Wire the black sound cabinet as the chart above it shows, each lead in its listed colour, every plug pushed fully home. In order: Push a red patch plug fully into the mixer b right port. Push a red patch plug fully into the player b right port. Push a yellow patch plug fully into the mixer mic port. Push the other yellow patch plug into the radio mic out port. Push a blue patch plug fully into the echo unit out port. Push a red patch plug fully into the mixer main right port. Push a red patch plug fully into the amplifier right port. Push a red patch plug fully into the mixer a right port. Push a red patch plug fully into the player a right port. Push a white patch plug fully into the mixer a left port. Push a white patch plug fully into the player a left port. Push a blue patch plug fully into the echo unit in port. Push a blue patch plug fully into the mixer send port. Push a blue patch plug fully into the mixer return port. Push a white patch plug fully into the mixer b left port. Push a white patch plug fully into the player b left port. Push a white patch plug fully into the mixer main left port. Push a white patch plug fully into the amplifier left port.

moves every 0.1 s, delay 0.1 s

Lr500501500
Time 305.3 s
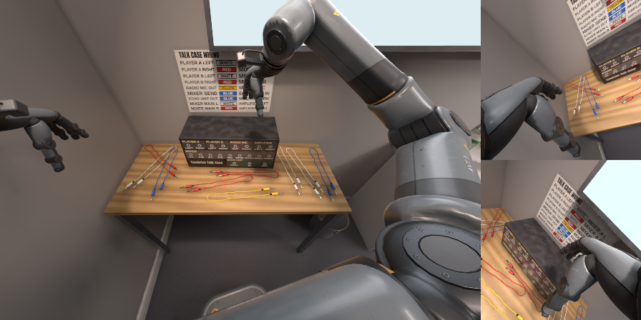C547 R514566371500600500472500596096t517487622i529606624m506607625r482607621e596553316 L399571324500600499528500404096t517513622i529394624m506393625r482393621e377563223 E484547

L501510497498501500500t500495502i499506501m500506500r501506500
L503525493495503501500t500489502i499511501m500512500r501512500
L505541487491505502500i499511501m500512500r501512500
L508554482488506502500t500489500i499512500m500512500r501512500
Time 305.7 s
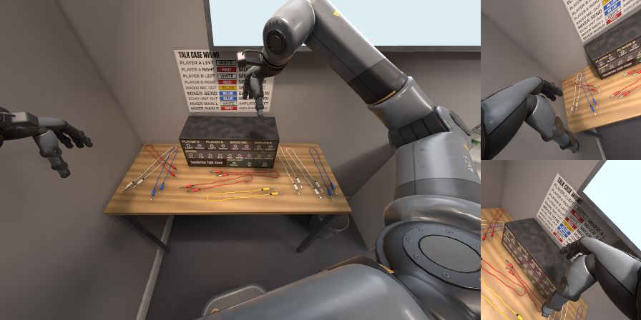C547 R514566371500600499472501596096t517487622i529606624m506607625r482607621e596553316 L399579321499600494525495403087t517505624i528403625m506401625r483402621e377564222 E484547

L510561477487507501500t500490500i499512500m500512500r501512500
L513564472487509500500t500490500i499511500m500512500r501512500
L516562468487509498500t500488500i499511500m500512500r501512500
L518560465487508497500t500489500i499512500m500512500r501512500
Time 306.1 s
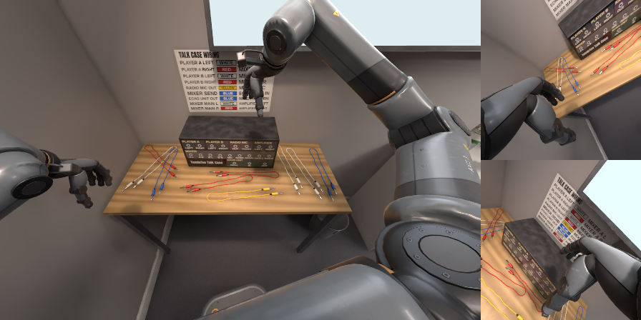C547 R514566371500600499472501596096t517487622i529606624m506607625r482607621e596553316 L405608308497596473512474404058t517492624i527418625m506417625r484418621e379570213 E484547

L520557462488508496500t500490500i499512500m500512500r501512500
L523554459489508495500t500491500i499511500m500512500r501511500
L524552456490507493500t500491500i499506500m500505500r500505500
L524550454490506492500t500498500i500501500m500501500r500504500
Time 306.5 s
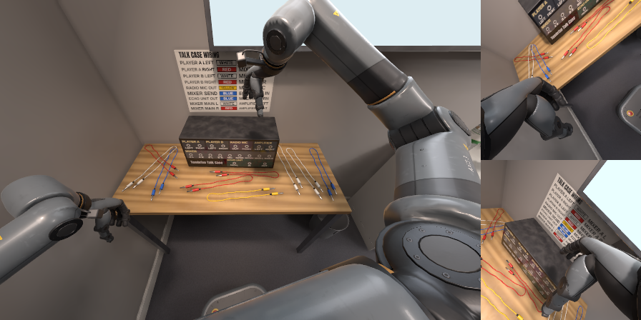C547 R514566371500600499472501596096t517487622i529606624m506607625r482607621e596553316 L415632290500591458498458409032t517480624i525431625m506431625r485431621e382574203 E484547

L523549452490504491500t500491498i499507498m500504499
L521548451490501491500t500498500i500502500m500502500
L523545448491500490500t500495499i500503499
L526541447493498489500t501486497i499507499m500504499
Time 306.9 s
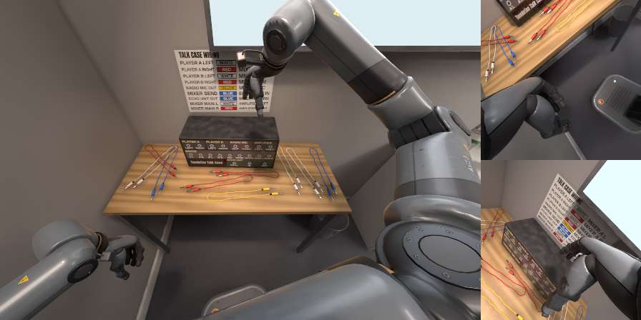C547 R514566371500600499472501596096t517487622i529606624m506607625r482607621e596553316 L426652268511583445489446416025t517475623i525435624m506433625r486433621e386576192 E484547

L531538446495496488500t500499500i500498500m500501500
L534533447497495488500t500495499i500502500m500502499
L533533447498492489500t499506502i500495501m500498501
L528536447498488491500
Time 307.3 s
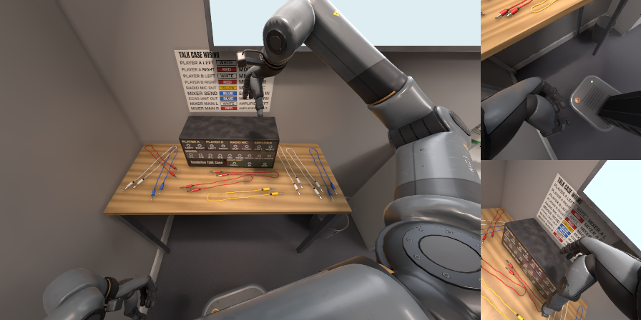C547 R514566371500600499472501596096t517487622i529606624m506607625r482607621e596553316 L439665248527577442485444418017t517469622i525436624m506435624r486433621e392576182 E484547

L517541447496486494500
L504546447494487499500m500499500
L496548447491491502500i500499500
L495548445489494502500
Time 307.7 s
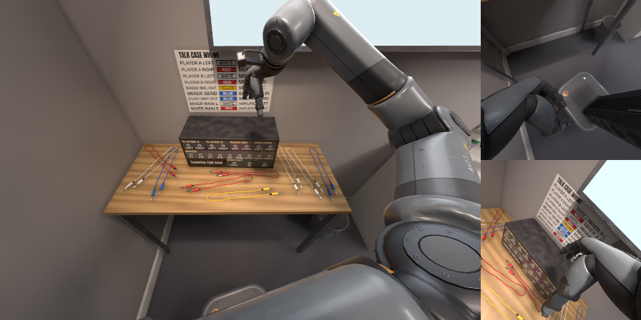C547 R514566371500600499472500596096t517487622i529606624m506607625r482607621e596553316 L445683225543571444497439421023t517473624i525434625m506433625r486433621e402576169 E484547

L498546445487497502500
L503545443485500501500
L510541444484504499500
L516536445483508496500
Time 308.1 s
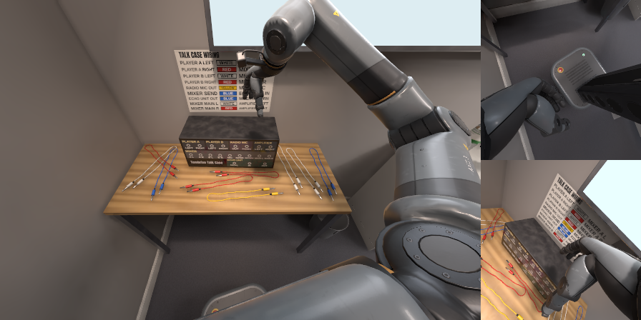C547 R514566371500600499472501596096t517487622i529606624m506607625r482607621e596553316 L445703201543558431500424435024t516473624i525433625m506433625r486433621e409583166 E484547

L519529451483510494500
R500500500 L520522460484511492500
L519515470487510492500
L515509480490508493500
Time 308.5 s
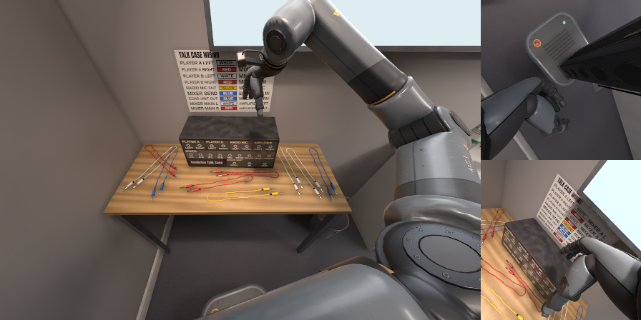C547 R514566371500600500472500596096t517487622i529606624m506607625r482607621e596553316 L454714180537535414483412457024t516473624i525433625m506433625r486433621e413595171 E484547

L509504488494506495500
L503501496
hold
hold
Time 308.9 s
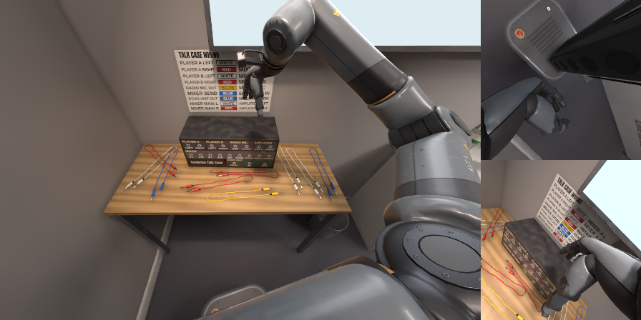C547 R514566371500600500472500596096t517487622i529606624m506607625r482607621e596553316 L457715175533527409475410465024t516473624i525433625m506433625r486433621e415601175 E484547

hold
B505500500
B518500500
B532500500
L499499504499500500500 B537500500
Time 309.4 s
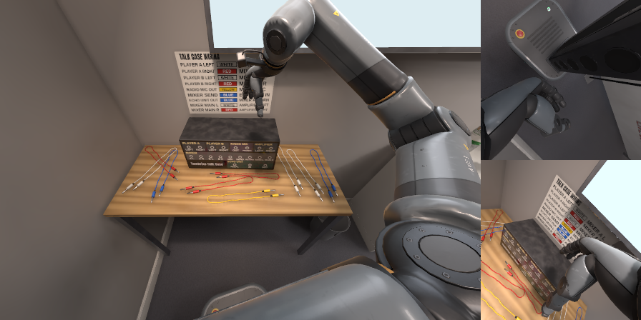C546 R514565372500600500472500596096t517487622i529606624m506607625r482607621e596554317 L456715177533527410475410464024t516473624i525433625m506433625r486433621e415601175 E484547

L499499504 B530500500
B516500500
hold
hold
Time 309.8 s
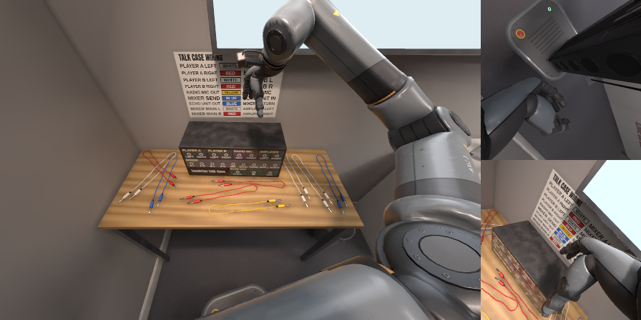C547 R514567371500600498472502596096t517487622i529606623m506607625r482607621e597553313 L457714173533526409475410466024t516473624i525433625m506433625r486433621e416601172 E484547

hold
hold
hold
hold
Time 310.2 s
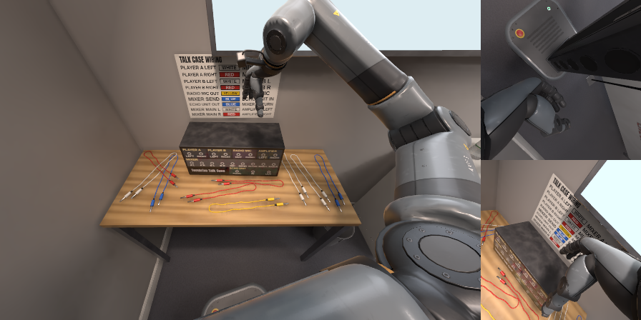C547 R514566371500600500472500596096t517487622i529606623m506607625r482607621e597553316 L457715175533526409475410465024t516473624i525433625m506433625r486433621e415601175 E484547

hold
hold
hold
L497505494500496506500
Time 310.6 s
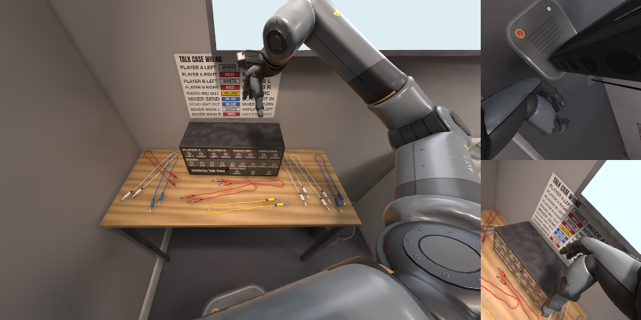C547 R514566372500600500472500596096t517487622i529606623m506607625r482607621e596554317 L457715176533527409475410465024t516473624i525433625m506433625r486433621e415601176 E484547

L493509488500492513500
L489511482501488519500
L483512480503485522500
L475509482504482523500
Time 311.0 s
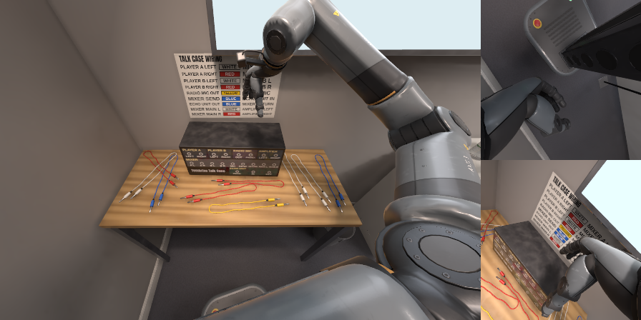C547 R514566371500600499472501596096t517487622i529606623m506607625r482607621e596553316 L453719170538534414500407463024t516473624i525433625m506433625r486433621e418599170 E484547

L468505486506480524500
L461501493509480523500
L456496499512480522500
L451491507515480520500
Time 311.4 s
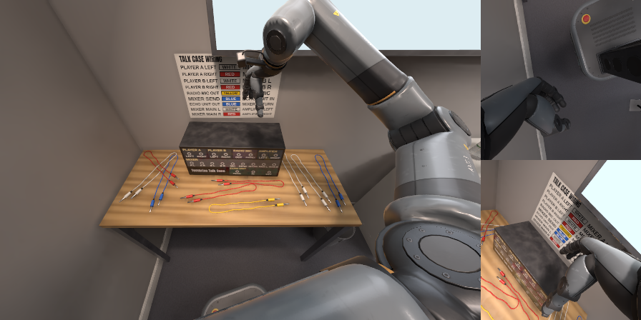C547 R514566371500600499472501596096t517487622i529606623m506607625r482607621e597553316 L439722166546557432542418460024t516473624i525433625m506433625r486433621e424591161 E484547

L448487514518481518500
L447483525521482515500
L447480535523484513500
L452479546524487510500
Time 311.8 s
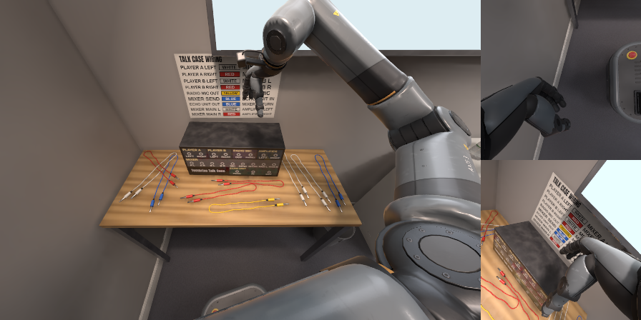C547 R514566371500600500472500596096t517487622i529606623m506607625r482607621e596553316 L413715178543585469573447457024t516473624i525433625m506433625r486433621e433581153 E484547

L457478552524490508500
L463475557525492505500
L468471557527493503500
L474466557529493500500
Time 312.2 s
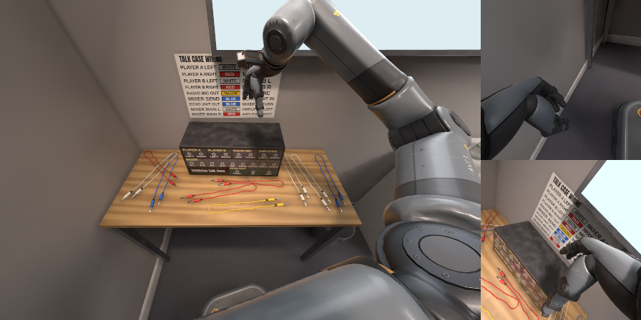C547 R514566371500600500472500596096t517487622i529606623m506607625r482607621e596553316 L398707199538593502582468452024t516473624i525433625m506433625r486433621e433580152 E484547

L483462554530494496500
L495461547530496492500
L509464537529497488500
L524470525527499483500e478489507
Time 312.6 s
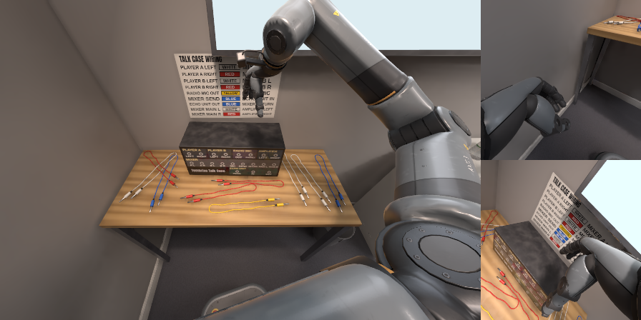C547 R514566371500600500472500596096t517487622i529606623m506607625r482607621e597553316 L393690222543579543584483448024t516473624i525433625m506433625r486433621e426576153 E484547

L538477514524501478500
L552486506520503475500
L561494504517505473500
L568500503514507473500
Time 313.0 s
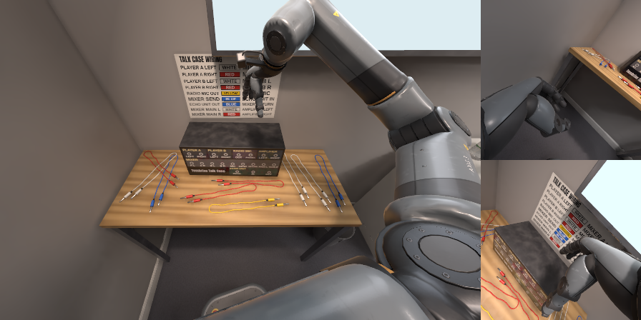C547 R514566371500600500472500596096t517487622i529606623m506607625r482607621e597554316 L412681229564544564577475440024t517473624i525433625m506433625r486433621e417573156 E484547

L572504503511509473500
L573506503508510474500
L571507502505510476500
L565505500503510479500
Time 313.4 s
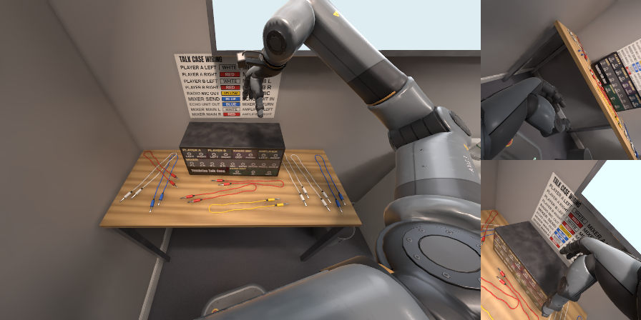C547 R514566371500600500472500596096t517487622i529606623m506607625r482607621e597554316 L447681230582501558553458426024t516473624i525433625m506433625r486433621e416588163 E484547

L555503500502509483500
L544503500502508487500
L533502500501507490500
L518501500
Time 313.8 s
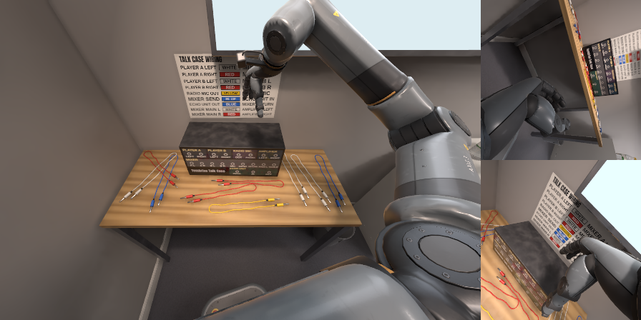C547 R514566371500600500472500596096t517487622i529606623m506607625r482607621e596554316 L465681230585483549537452420024t516473624i525433625m506433625r486433621e419595167 E484547

L506500500500502498500
hold
hold
hold
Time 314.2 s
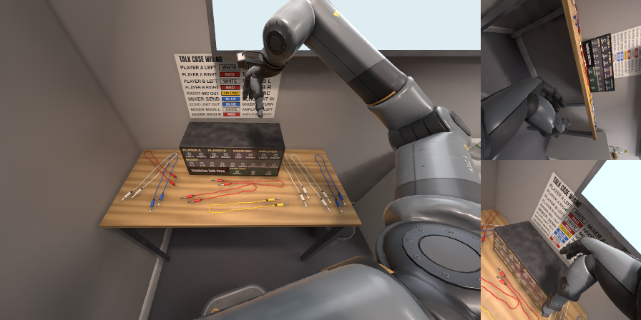C547 R514566371500600500472500596096t517487622i529606623m506607625r482607621e597554316 L468681230586480547533451419024t516473624i525433625m506433625r486433621e419597168 E484547

L501499501501500500500e505500496
L503497505502500500500e512502494
L504495509504500499500e520504492
L503494511505500499500e528506491
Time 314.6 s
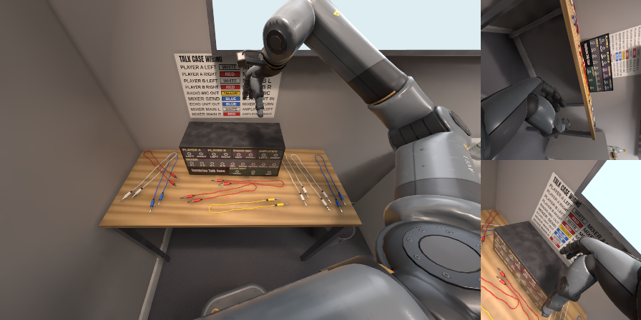C547 R514566371500600500472500596096t517487622i529606623m506607625r482607621e597553316 L468679232586478546532453418024t516473624i525433625m506433625r486433621e424598166 E484547

L502495508504500499500e535506489
L500498502e539504489
L499502496498500501500e539502490
L498505491496500501500e535500492
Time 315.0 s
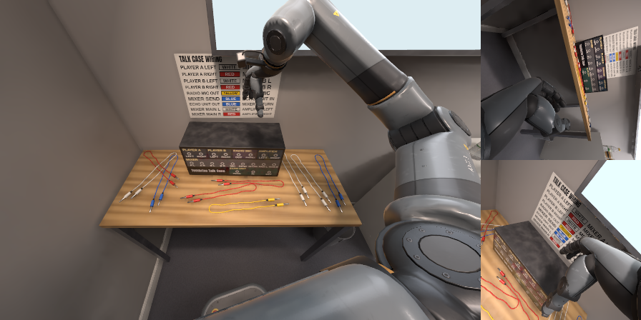C547 R514566371500600499472501596096t517487622i529606623m506607625r482607621e596553316 L468678234586477545532455417024t516473624i525433625m506433625r486433621e439599162 E484547

L498506489495499501500e529499495
L499504491496499500500e519499497
L499502495498500500500e509499499
L499501499
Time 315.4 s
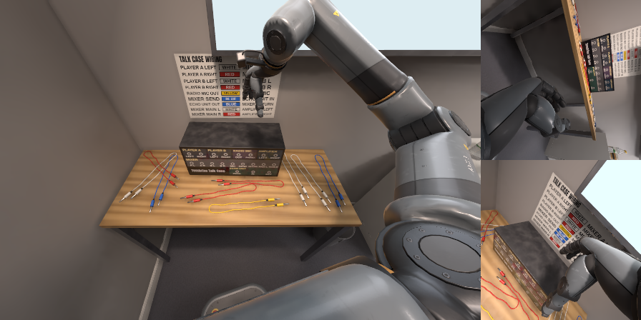C547 R514566371500600500472500596096t517487622i529606623m506607625r482607621e596553316 L468680230586481547533451419024t516473624i525433625m506433625r486433621e448599160 E484547

hold
hold
hold
B498500505
B491500519
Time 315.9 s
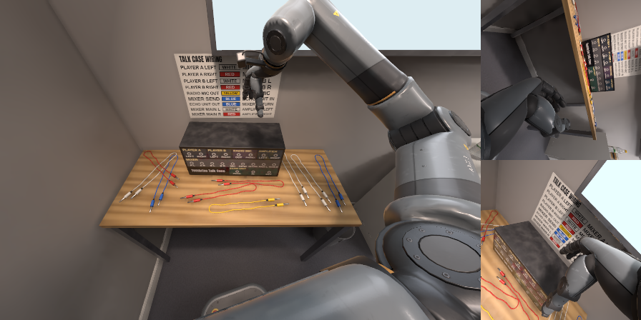C547 R514566371500600500472500596096t517487622i529606623m506607625r482607621e596553316 L468680230586481547533451419024t516473624i525433625m506433625r486433621e448599160 E484547

B482499537
R498498497 B474499554
B469498562
B467498565
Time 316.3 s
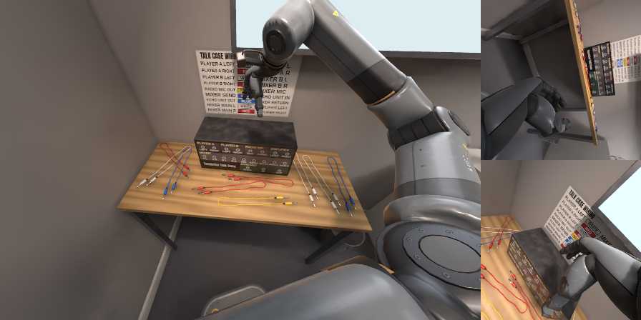C547 R514566371500600499472501596096t517487622i529606623m506607625r482607621e598553315 L468680230586481547533451419024t516473624i525433625m506433625r486433621e446599163 E484547

B469498562
B473499552
B480499539
R501501502 B489500521
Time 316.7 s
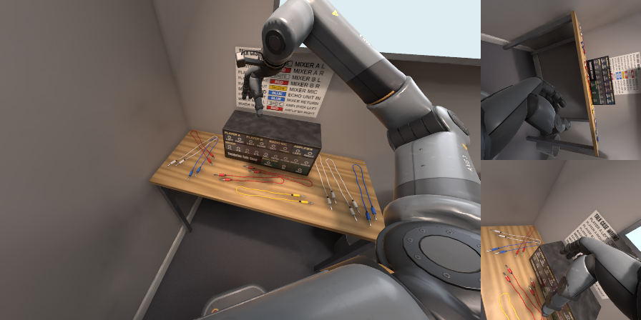C547 R514566372500600500472500596096t517487622i529606623m506607625r482607621e597553317 L468680230586480547533451419024t516473624i525433625m506433625r486433621e447599163 E484547

R501501502
R501502503
hold
hold
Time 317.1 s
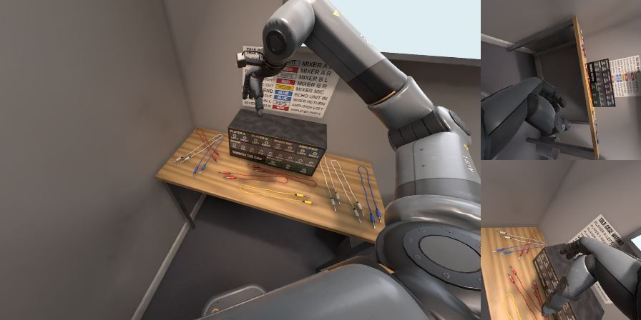C547 R514566371500600499472501596096t517487622i529606623m506607625r482607621e596553316 L468680230586481547533451419024t516473624i525433625m506433625r486433621e448599160 E484547

hold
hold
hold
hold
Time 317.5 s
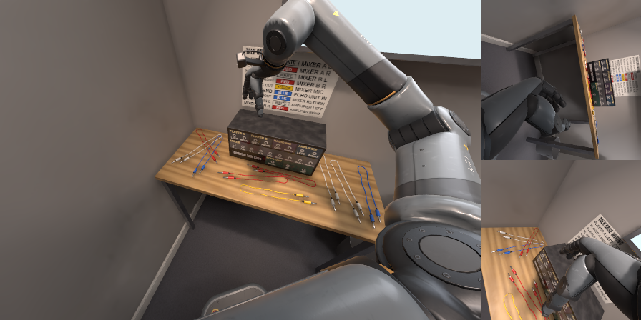C547 R514566372500600500472500596096t517487622i529606623m506607625r482607621e596554317 L468680230586480547533451419024t516473624i525433625m506433625r486433621e448599161 E484547

hold
hold
E492503
E470509
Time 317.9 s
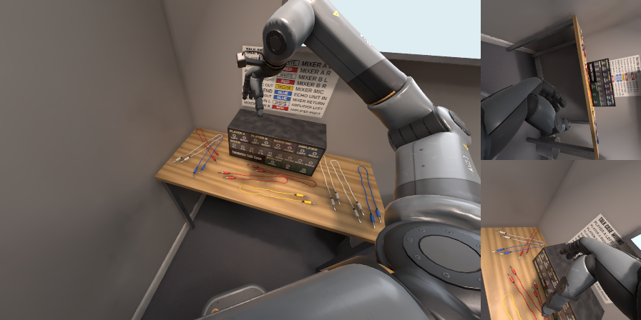C547 R514566371500600500472500596096t517487622i529606623m506607625r482607621e596553316 L468680230586481547533451419024t516473624i525433625m506433625r486433621e448599160 E484547

E446516
E434520
E445517
hold
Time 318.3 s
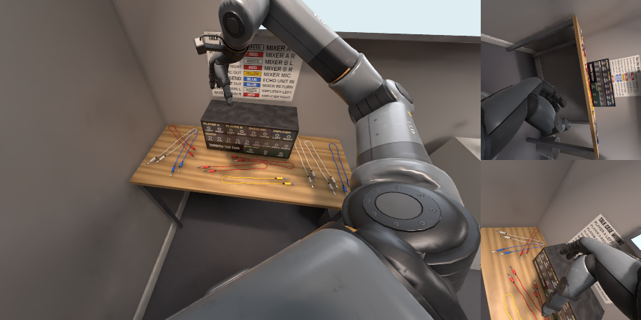C551 R485565371500600500452500588096t517487622i529606623m506607625r482607621e577552334 L469679223574481564549451428024t516473624i525433625m506433625r486433621e464598151 E472551

hold
hold
hold
hold
hold
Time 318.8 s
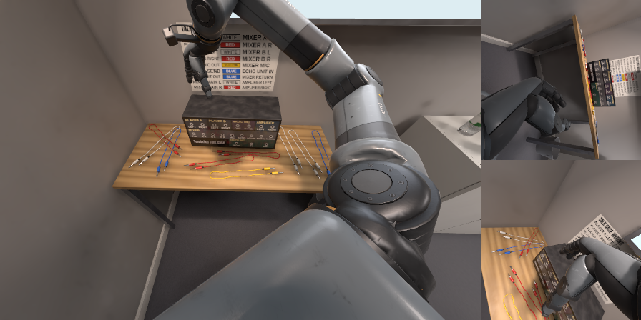C552 R474565369500600500446500584096t517487622i529606623m506607625r482607621e568552340 L470679221569481570555451432024t516473624i525433625m506433625r486433621e471598148 E468552

hold
Rm500498500
Rm500481499r501490501
Rm500456486r504458495
Ri500499500m500444464r505437468
Rm500457457r504447448
Rm500480468r501474453
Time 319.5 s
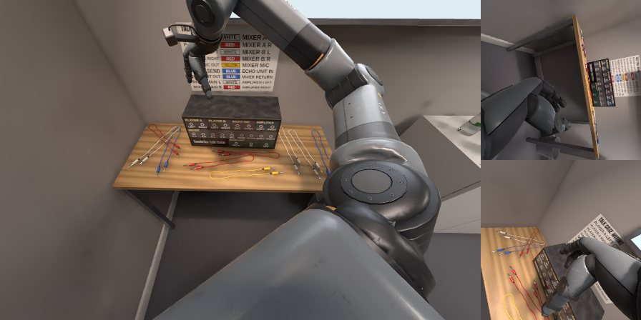C552 R474565369500600500446500584081t517487622i529606624m506564611r486566615e568552340 L470679221569481570555451432024t516473624i525433625m506433625r486433621e471598148 E468552

hold
Rm500498493r500500492
Ri500499501m500500495
R500502490497500503500t500506502i499489502
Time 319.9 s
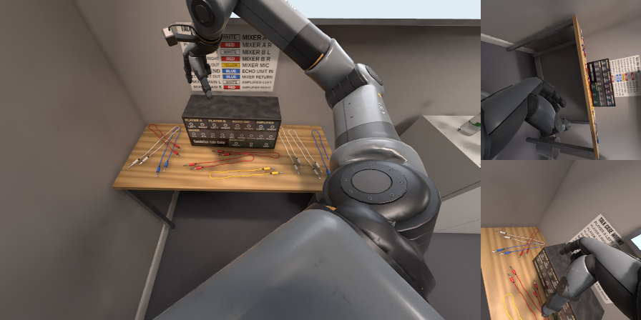C552 R474565369500600500446500584071t517487622i529605624m506544579r487540568e568552340 L470679221569481570555451432024t516473624i525433625m506433625r486433621e471598148 E468552

R499505475493501507500t500511502i498483500r500500499
R499509458487503511500t500512502i499486499
R499512444481504513500t500511500i499490493
R500514439476507511500t500510494i499490486
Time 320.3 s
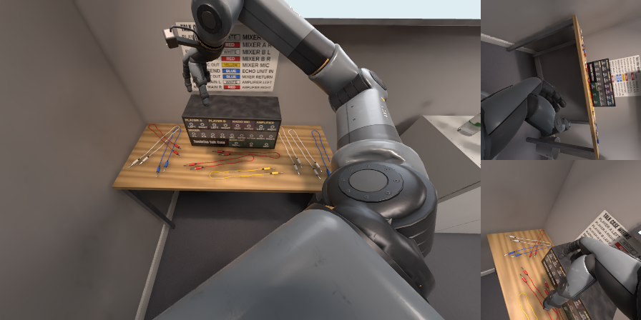C552 R473567359491599489447504585053t517497624i527589624m506544575r487540567e572555338 L470679220569481570555451432024t516473624i525433625m506433625r486433621e471598148 E468552

R501514440473509509500t500509491i499489486
R501513447470510505500t500511485i499490491
R500511455469511502500t500511488i499490497e497520498
R499510464470513498500t500511492i499494499
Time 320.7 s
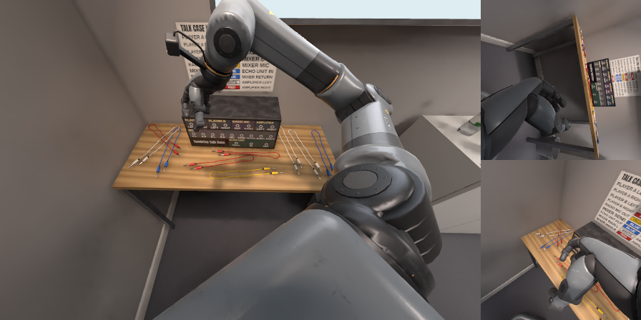C552 R473572330473583452458535584031t517512613i527575609m506544575r487540567e577564336 L470679221569481570555451432024t516473624i525433625m506433625r486433621e471598148 E468552

R497510472471514495500t500510497i499495500
R495510480472514493500t500505499i500496500
R493512487473515490500t500503500
R489517495476516487500
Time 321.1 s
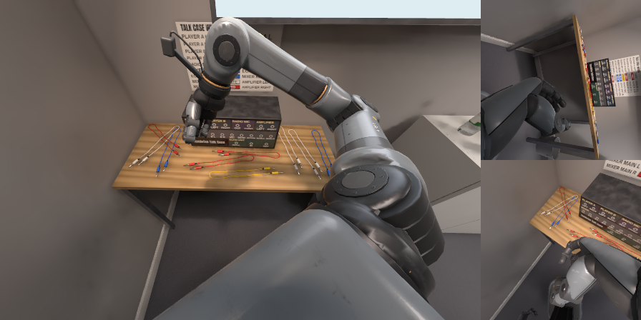C552 R472575319466563430476566571018t517522608i526569609m506544575r487540567e574568336 L470678221569481570555451432024t516473624i525433625m506433625r486433621e471597148 E468552

R486522501478517484500t500502500
R483529506482518482500t500503500
R480537511486519479500t500500499i500499500
R480546517492519478500t500502499i499496498m500500499r500500499
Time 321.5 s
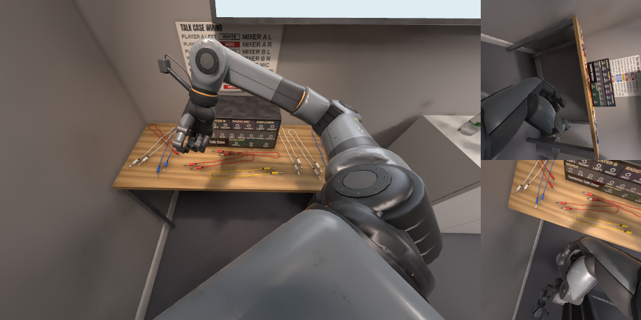C552 R466584318459547421509588547015t517524608i526567609m506544575r487540567e565572338 L470678221569481570555451432024t516473624i525433625m506433625r486433621e471597148 E468552

R482554522498520477500t500502500i500499500m500499500r500501500
R487559527505520477500t500503500i500498499m500500499r500500499
R493560532511519478500t500501501i500502501m500500501r500500501
R499558537515518480500
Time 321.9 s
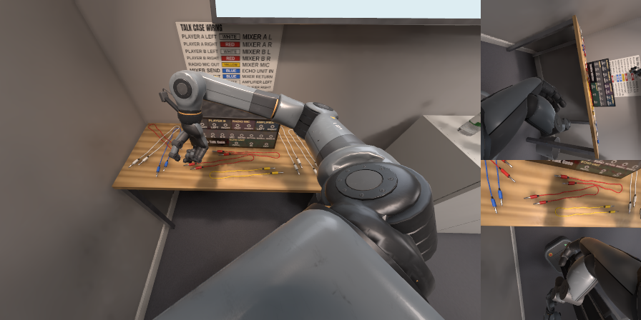C552 R458607327455558432550579534011t517526607i526564608m506544575r487540566e553574340 L470678221569481570555451432024t516473624i525433625m506433625r486433621e471597148 E468552

R505556542519516482500e483501500
R512550547522514485500e488500500
R517544552524512487500e492499500
R521537556526509489500
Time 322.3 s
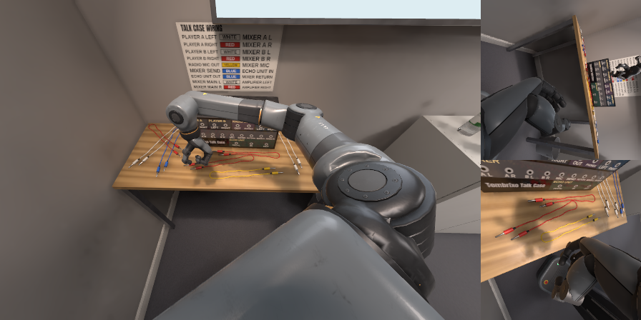C552 R461635349462585464579550536012t517527608i526566609m506544575r487540567e545574340 L470679221569481570555451432024t516473624i525433625m506433625r486433621e471598148 E468552

R524532559527507490500
R527524561528505492500
R529517562528502493500
R530511563528499494500
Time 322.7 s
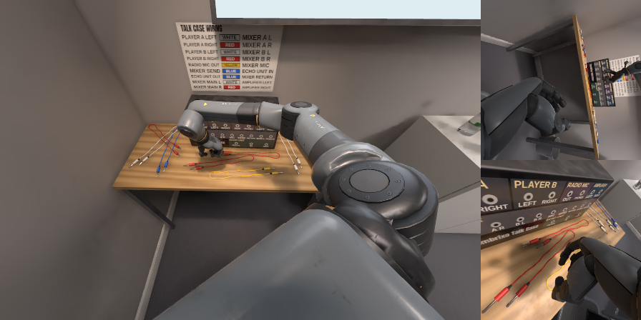C552 R472648375473596503588523542012t517527608i526566609m506544575r487540567e544573340 L470679221569481570555451432024t516473624i525433625m506433625r486433621e471598148 E468552

R530505562527497495500
R523501545520497496500
R511499520510498498500
R502509504
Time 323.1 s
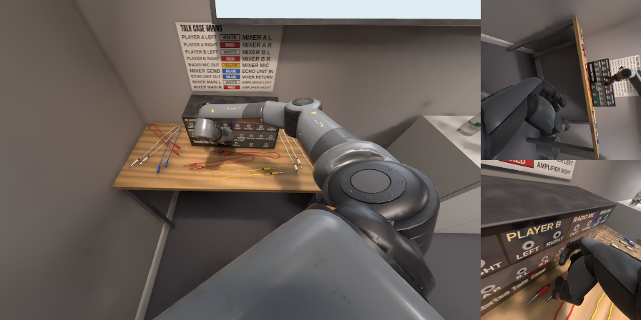C552 R482651397479593532587503548012t517527608i526566609m506544575r487540567e546571341 L470679220569481570555451432024t516473624i525433625m506433625r486433621e471598148 E468552

R499525500
R499534500
R499532500
R501526500
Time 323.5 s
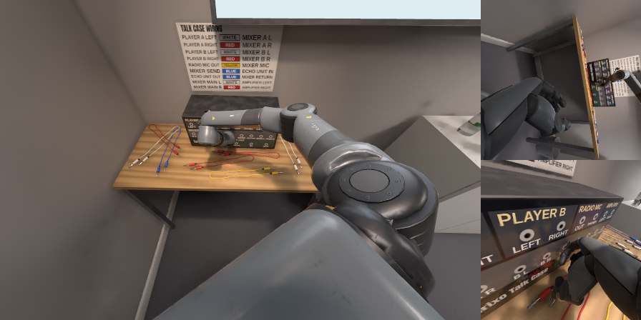C552 R483659399479592534587502549012t517527608i526566609m506544575r487540567e543575340 L470679221569481570555451432024t516473624i525433625m506433625r486433621e471598148 E468552

R501520500
R500512499
R499505499
hold
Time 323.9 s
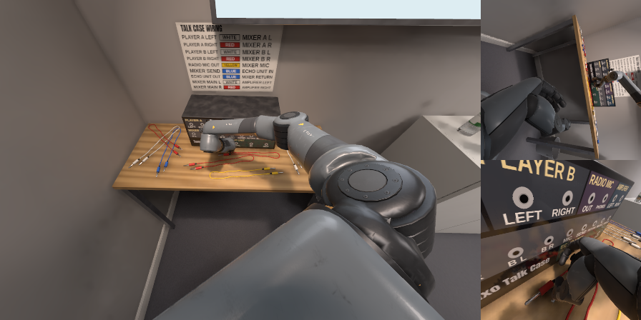C552 R483668398479592534587502549012t517527608i526566609m506544575r487540567e540580338 L470679221569481570555451432024t516473624i525433625m506433625r486433621e471598148 E468552

hold
hold
R500501500
R500504500
R499506500
